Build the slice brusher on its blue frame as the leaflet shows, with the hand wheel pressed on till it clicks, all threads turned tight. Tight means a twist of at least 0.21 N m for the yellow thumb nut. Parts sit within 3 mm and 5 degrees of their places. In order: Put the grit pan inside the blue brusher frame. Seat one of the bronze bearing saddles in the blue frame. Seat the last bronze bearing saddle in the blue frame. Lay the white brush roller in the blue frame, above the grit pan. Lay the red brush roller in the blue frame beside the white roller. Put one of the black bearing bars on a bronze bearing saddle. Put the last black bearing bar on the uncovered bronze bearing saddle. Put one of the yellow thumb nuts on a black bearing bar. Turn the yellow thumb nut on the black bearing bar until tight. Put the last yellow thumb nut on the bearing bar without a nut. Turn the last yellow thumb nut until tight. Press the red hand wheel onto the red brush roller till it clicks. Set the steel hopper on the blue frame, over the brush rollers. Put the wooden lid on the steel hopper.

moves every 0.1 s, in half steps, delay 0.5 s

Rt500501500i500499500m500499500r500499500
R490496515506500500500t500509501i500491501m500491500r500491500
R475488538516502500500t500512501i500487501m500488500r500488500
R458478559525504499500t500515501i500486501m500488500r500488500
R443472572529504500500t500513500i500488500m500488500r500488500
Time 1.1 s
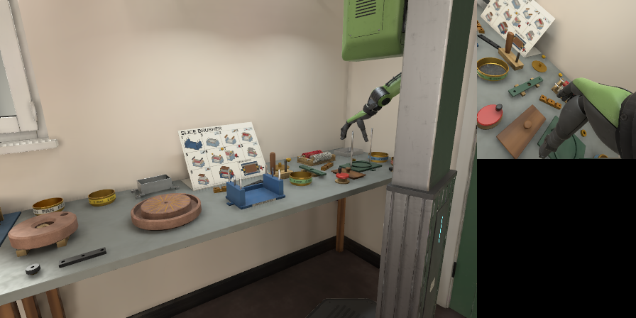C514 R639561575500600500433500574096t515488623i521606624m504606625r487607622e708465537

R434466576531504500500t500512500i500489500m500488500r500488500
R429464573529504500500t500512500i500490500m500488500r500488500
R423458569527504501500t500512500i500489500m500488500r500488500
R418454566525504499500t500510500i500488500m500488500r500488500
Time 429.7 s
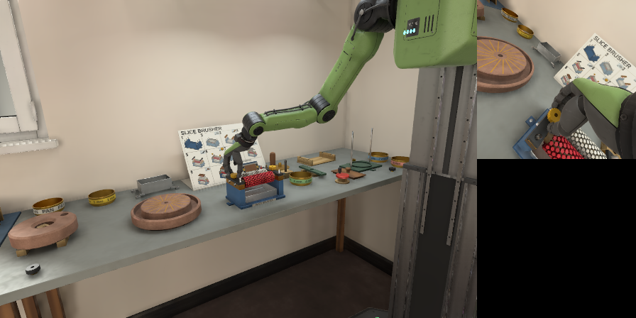C514 R494576504499600503418498557031t514524625i524569625m506570625r490542559e584518516

hold
hold
hold
R502500501
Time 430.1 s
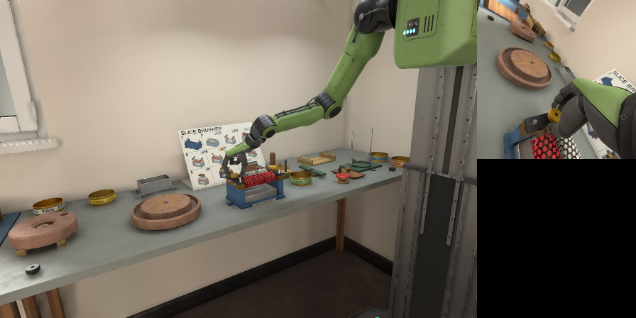C514 R494576503492599509405489530031t515524624i524569625m507570626r490541564e589516521

R502500501
hold
R501500502
hold
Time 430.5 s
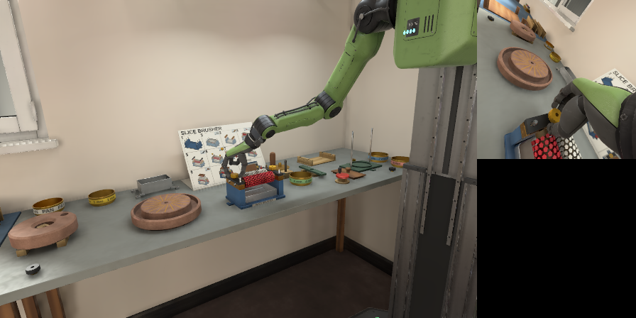C514 R494576503492599509405489530031t515523624i524569625m507570626r490541566e589516521

Rt499499501
hold
Rt500504500i500495500m500494499
Rt500505500m500494500
Rt500505500i499500500m500499500
Rt500501500i500498500m500499500
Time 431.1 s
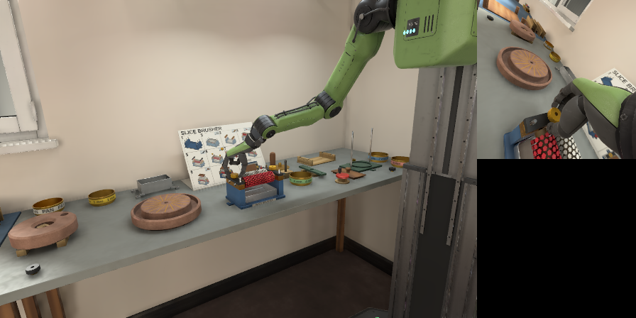C514 R494576504492599509405489530030t515524624i524569625m507570626r490541566e589515521

Rt500506498i499495499m500496498r500500499
Rt501512496i499491498m499492497r500500497
Rt501516495i499490497m499490496
Rr500500497
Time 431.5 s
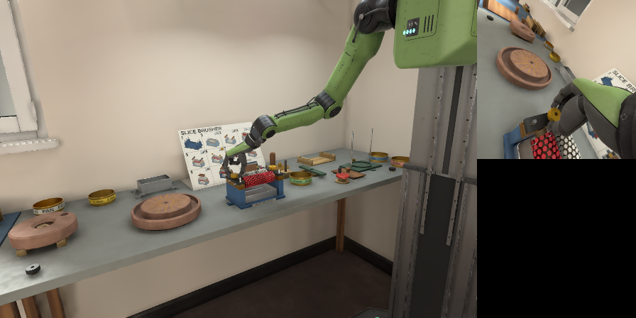C514 R494576504491599509405489530025t515527625i524567626m507567626r490541566e589515521

R500498500495522495500r500500497
R497496503482564488500i498491498
R495496504475600484500r500500497
R497496503475614486500
R499496502480618489500t502516495m500493498r500501497
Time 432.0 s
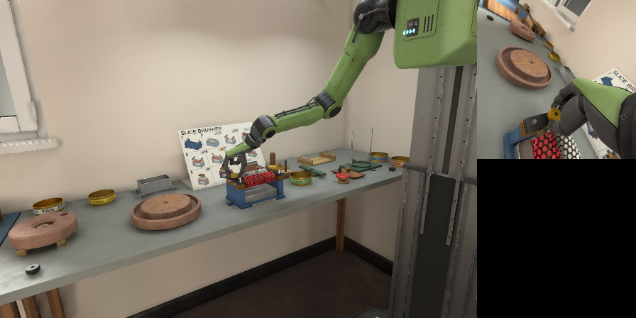C514 R494576504492599509405489530023t515529624i524566625m506567625r490541563e589515521

R499496502485618492500
R500498500492596492500
R499498498496552495500t502517495r500501498
R499498498499516498500
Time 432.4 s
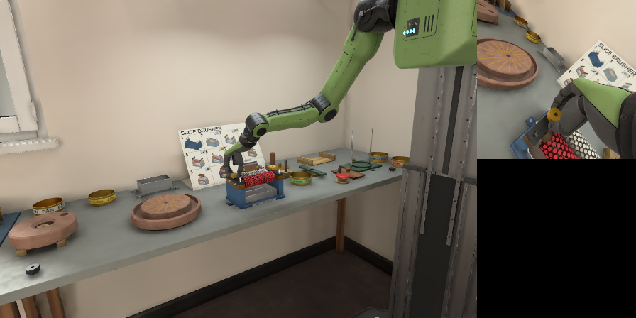C514 R494576504501600498431502572022t514528624i524565625m506565624r490541560e583518515

hold
hold
R499498498500498500500t501510498i499496499m500496499
R499498498500496500500t500501500i500499500m500499500
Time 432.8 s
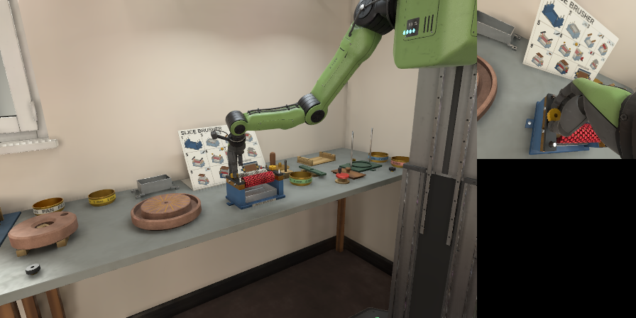C514 R494576504501599488497512599022t514528624i524565625m506566625r490542557e568518502

R501500498500492500500t500499500i500502500m500502500
R501500498501484502500t500498500i500503500m500503500
R501500498503450503500t500498500i500503500m500503500
R501500496508412506500
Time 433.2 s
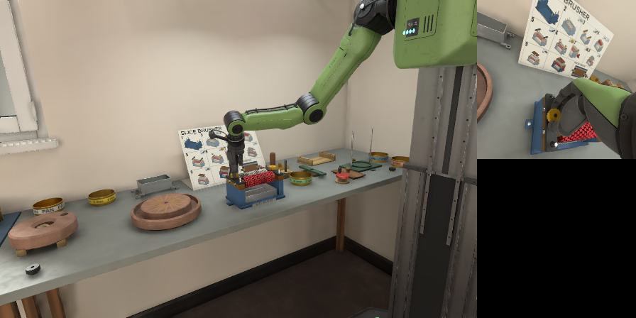C514 R494576504501599488499512599022t514528624i524565625m506565625r490543556e566517500

R503502497513392509500
R503502497520388511500i500501500r500498505
R505502495525388514500r500497506
R504502493525396516500r500498506
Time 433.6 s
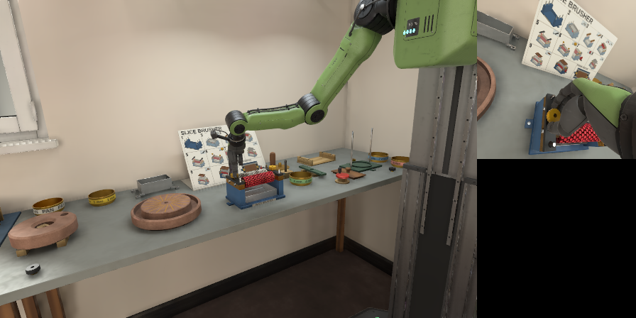C514 R494576504501599488490512599028t515525625i524568625m506568625r490543556e568517501

R505502495518432512500r500500505
Rm501501500r500500504
R501502498501496502500
hold
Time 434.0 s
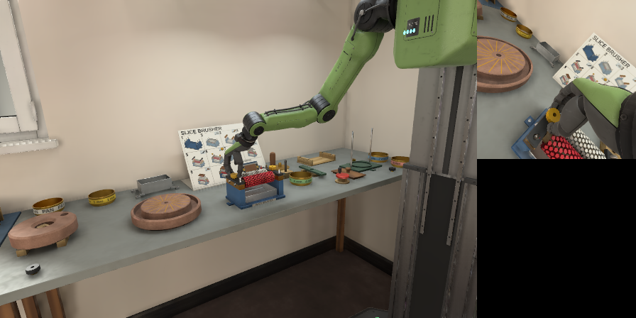C514 R494576504500600501424500565030t515524625i524569626m506569625r490541558e581518513

hold
Rt500505500i500495500m500496500r500500501
Ri500494500
R500500500t500506500i500499500m499500500
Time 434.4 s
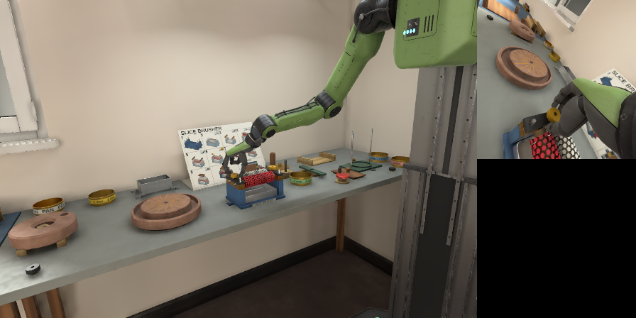C514 R495576504492599510405489530030t515524625i524570626m506570625r490540565e589515522

R500500500500500500500t500501500i499497500m500499500
Rt501507498i499494499m500496499r500500499
Rt502513496i499490498m500493498r500500497
R500500500498508499500t502517495i499488497m499491497
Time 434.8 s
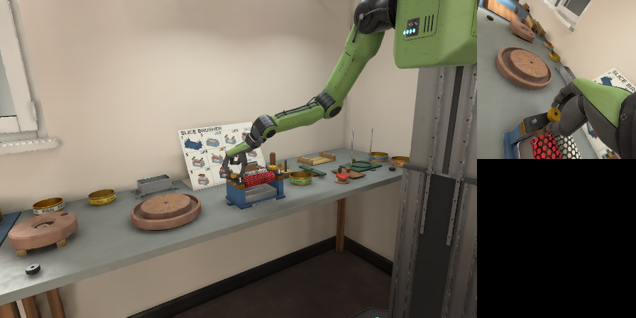C514 R495576504492599509405489530027t515527625i524569626m507569625r490540566e589515522

R496500501487546491500r500500497
R494500502477588485500t502517495m500491497r500500497
R494498502475612484500i498489497m500493498
R497498503478618487500t503518494r500500497
